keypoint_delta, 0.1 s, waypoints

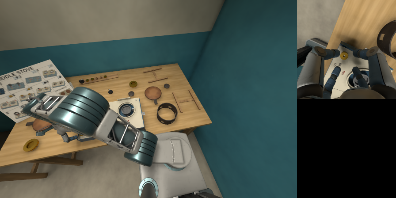R -416 603 196, -1 100 0, 12 0 99, 57, tips 0 -38 157, 37 0 157, 0 39 157, -37 0 157. Base. Head -11 55. Camera 706, 0 82 57, 100 0 0

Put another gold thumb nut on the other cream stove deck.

R497486528502500493505501502t500497500i503500500m500501500r497500500 B500500500 E497500
